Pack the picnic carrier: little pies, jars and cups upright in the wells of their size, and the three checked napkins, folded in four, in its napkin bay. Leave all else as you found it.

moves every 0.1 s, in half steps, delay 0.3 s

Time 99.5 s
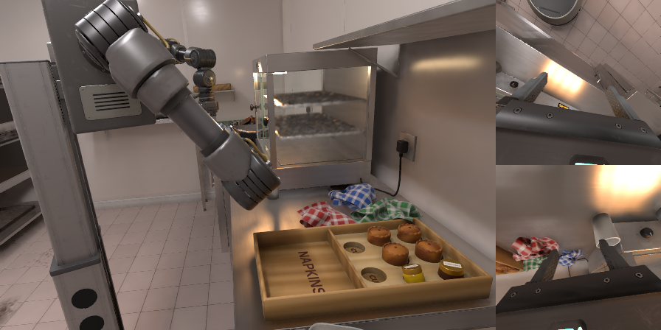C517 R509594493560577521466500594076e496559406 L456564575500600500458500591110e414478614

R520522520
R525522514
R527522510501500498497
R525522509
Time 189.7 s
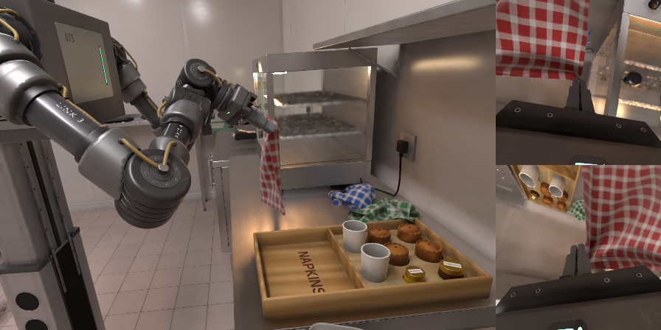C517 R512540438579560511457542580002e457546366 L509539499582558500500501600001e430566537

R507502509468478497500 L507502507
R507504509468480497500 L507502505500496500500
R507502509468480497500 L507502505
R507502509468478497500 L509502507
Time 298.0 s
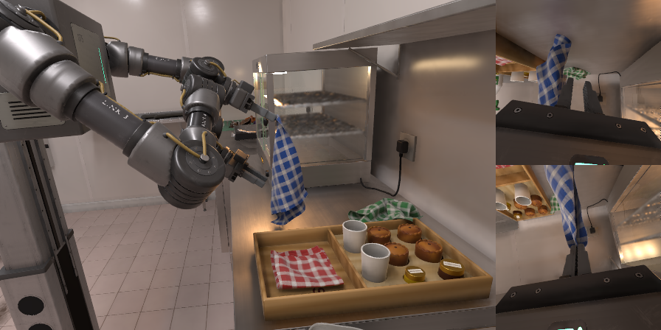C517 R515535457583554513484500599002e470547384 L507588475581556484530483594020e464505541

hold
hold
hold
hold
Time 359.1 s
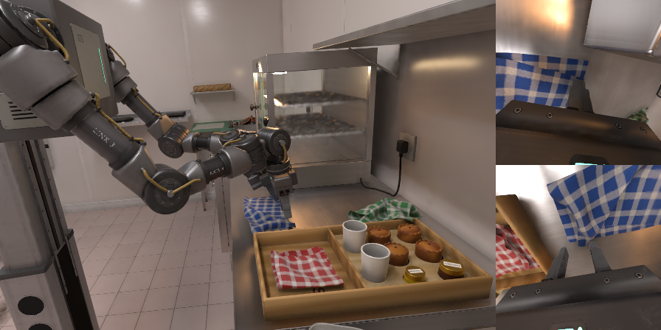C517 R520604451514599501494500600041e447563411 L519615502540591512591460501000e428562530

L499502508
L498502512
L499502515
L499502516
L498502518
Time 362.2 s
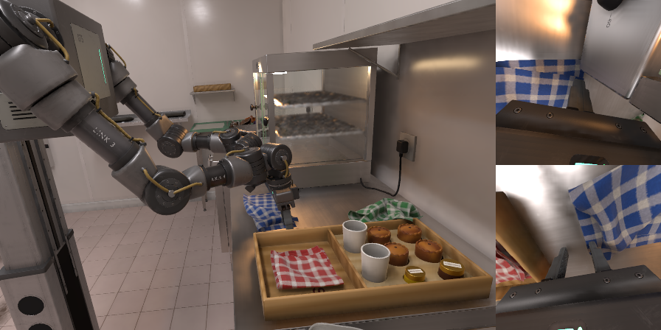C517 R521615449514599496494505600041e448563410 L518615511540591512591460501000e426563534

R499504497
R498504493
R498504487
R498504482
R498504480
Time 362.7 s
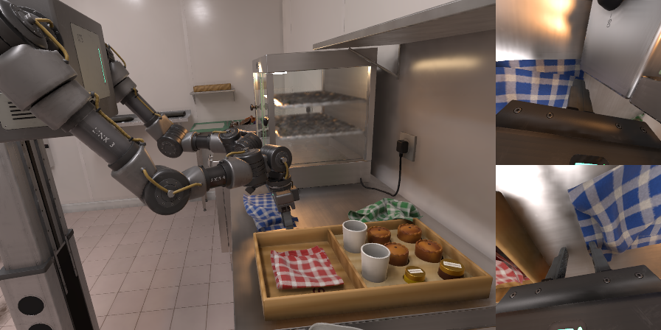C517 R521616449515599496494505600041e447563410 L518615511540591512591460501000e426563534

R498504480
R498504480
R498504480
R499504478
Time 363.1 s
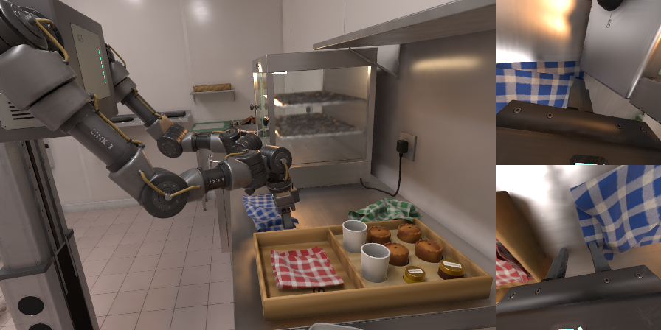C517 R521616446515599497494504600041e446564408 L518615511540591512591460501000e426563534

R498504480
R498504482
R498504487
hold
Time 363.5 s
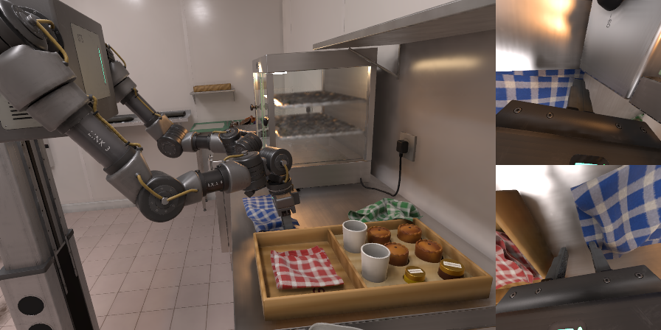C517 R521616443515599497494504600041e445565406 L518615511540591512591460501000e426563534

hold
hold
hold
hold
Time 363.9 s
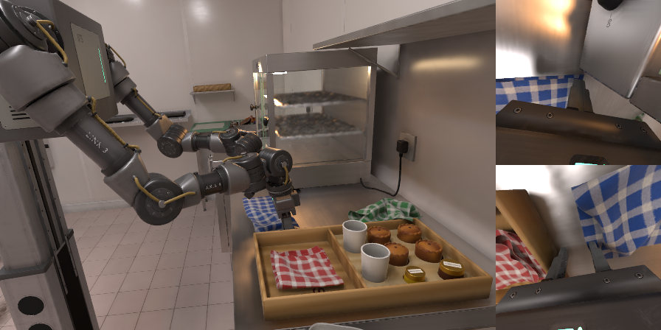C517 R521616440515599497494504600041e445566405 L518615511540591512591460501000e426563534

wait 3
R501498496
R503490497
R510482501
R516478510
R521484518
R526490524
R529494527
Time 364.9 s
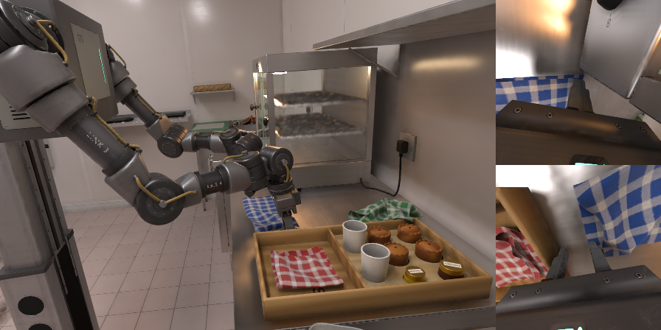C517 R521614440515599496494505600041e445565405 L518615511540591512591460501000e426563534

R527496526
R519504519
R510512514
R503518510
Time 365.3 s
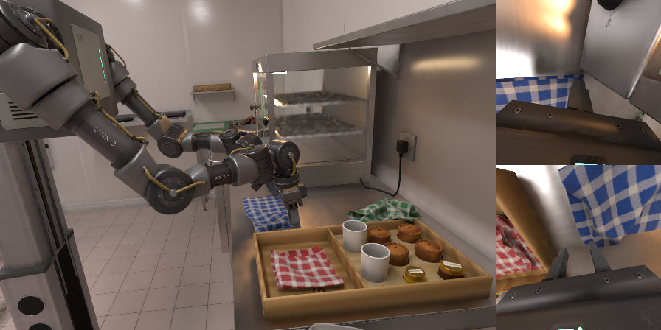C517 R526612444514599496494505600041e451561409 L518615511540591512591460501000e426563534

R500518506
R497516503
R497512501
hold
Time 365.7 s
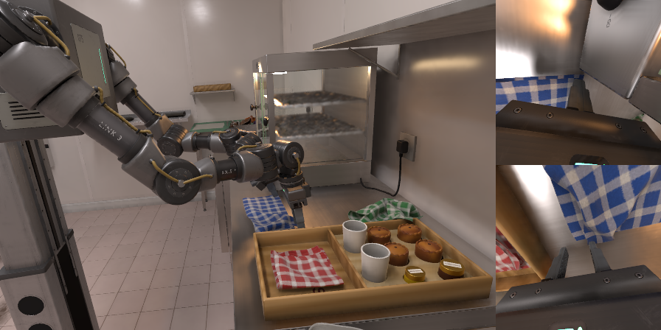C517 R529614448514599496494505600041e454558412 L518615511540591512591460501000e426563534

hold
hold
R499504496
R498504493
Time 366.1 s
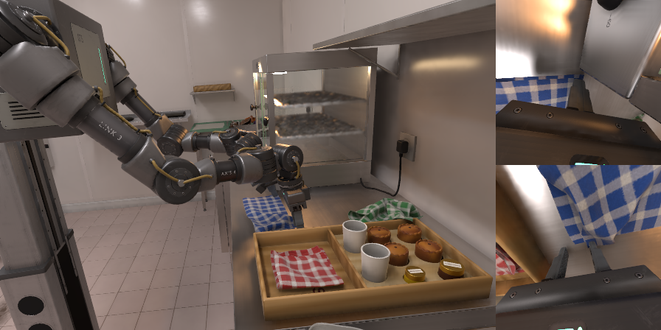C517 R529616448515599496494505600041e453558412 L518615511540591512591460501000e426563534

R500504487
R501504484
R500504481
R500504481
R501504479
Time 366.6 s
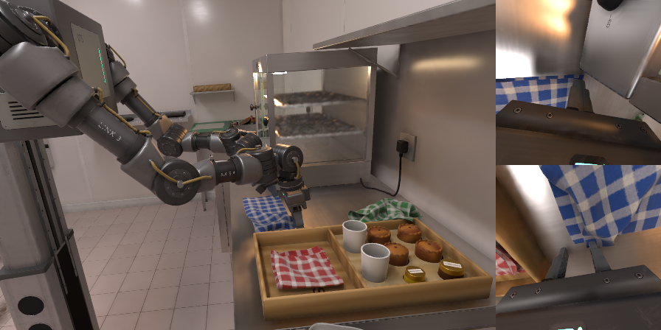C517 R529616447515599496494504600041e453559412 L518615511540591512591459501000e426563534

R500504481
R500504481
R500504481
R501504484
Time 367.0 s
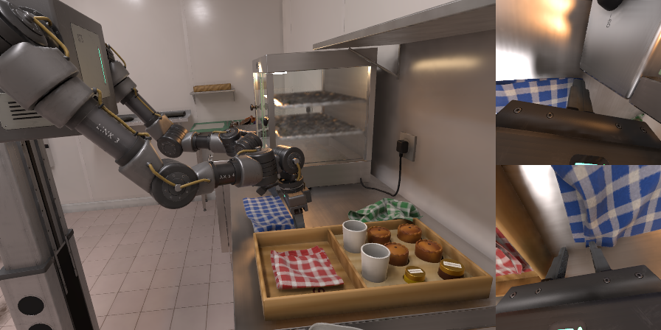C517 R529616444515599497494504600041e452560410 L518615511540591512591460501000e426563534

R500504487
hold
hold
hold
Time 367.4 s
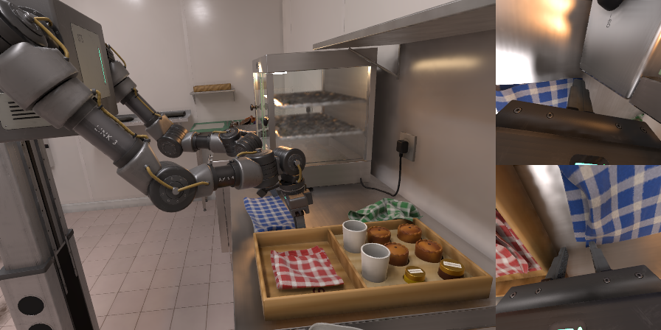C517 R529616441515599497494504600041e452560408 L518615511540591512591460501000e426563534

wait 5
R499494496 L498492499
R497484497497500501504 L495484496
R496470499 L488472492498500499500
R491464501500500500507 L482464492496496499510
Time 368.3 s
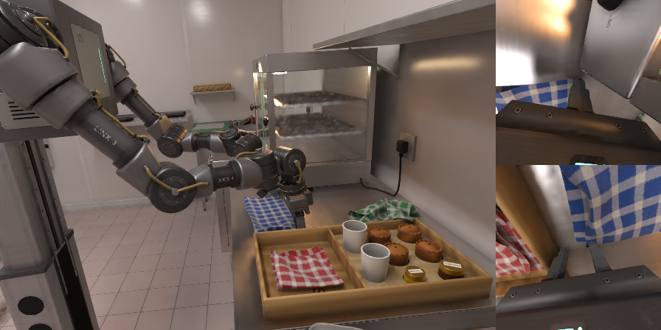C517 R529616440515599497494504600041e452561408 L518615511540591512591460501000e426563534

R482472504501502503500 L474464495491486495507
R474486508502502507503 L468470500484476492506
R473496512504502508500 L465476503480472491500
R473500512504502508503 L465478503480470489506
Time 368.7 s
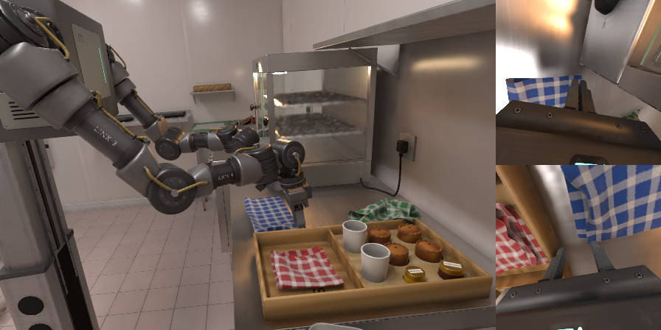C517 R528610440514599496495505600048e451561407 L515609509541591511591459504009e424564532

R471500511504502508500 L465476503480470489500
R471498511503502510503 L463476502479470488504
R471498511505502510500 L463476502478470490500
R471500511506502508503 L463476502480470491504
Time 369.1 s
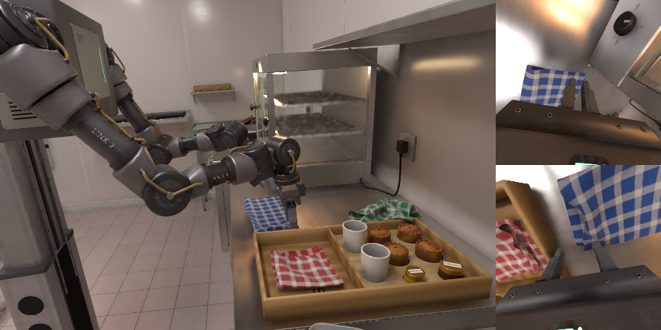C517 R522609442509600498496502600054e449562408 L508604510545589507585455528012e414570530

R473502510504502508500 L466476507480470489500
R478502509502502507500 L469480511480470489500
R484504505 L476484515479470493500
R489506502 L480486516479470495504
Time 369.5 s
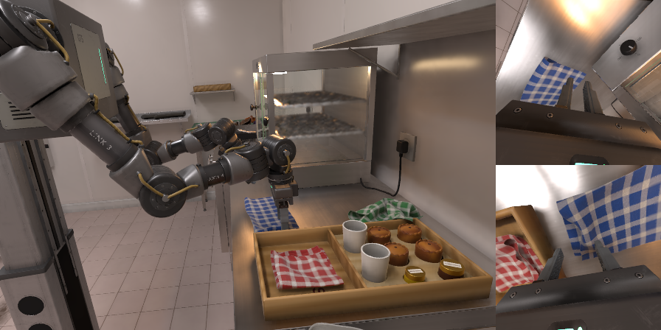C517 R517609445503600501497499600060e446564411 L502599510549587504575455549020e404574527

R494506500 L481488519479468495500
R496506501 L482490521480468497500
R497506501 L483490524480468497500
R497508501 L483490524480470495504
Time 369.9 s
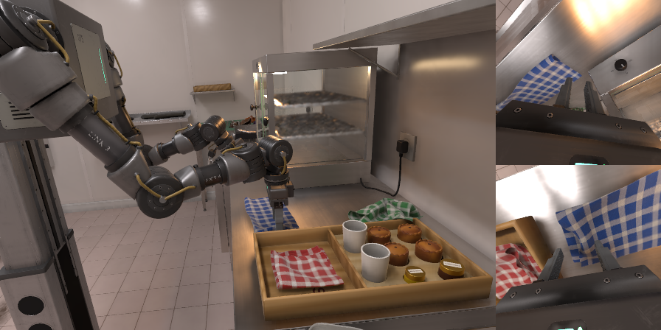C517 R513610446500600502498498600060e444565412 L496595514554584502557461572024e396577525

R498508499 L483490526480470495500
R498508499 L483490526480470497500
R498506499 L483490524480468497500
R496506499 L483490524480468495504
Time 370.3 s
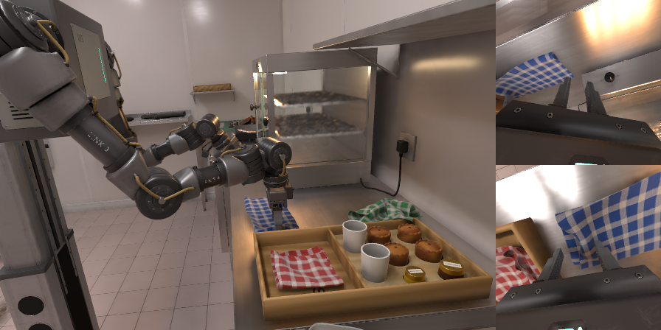C517 R513611446500600502498498600060e443565411 L493593518555583502540471587028e391578520

R496508501 L483490526480468495500
R497508501 L483490526479468495500
R497508501 L483490524480470497500
R498508499 L484490522482472498500
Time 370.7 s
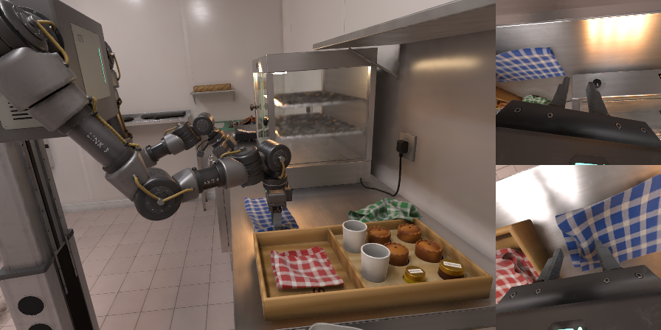C517 R512613446500600502498498600060e442565411 L489591523557582503519484597032e388579514

R498512499 L491494514488482498500
R498516499 L496498505496492499503
R500514500
R500510500
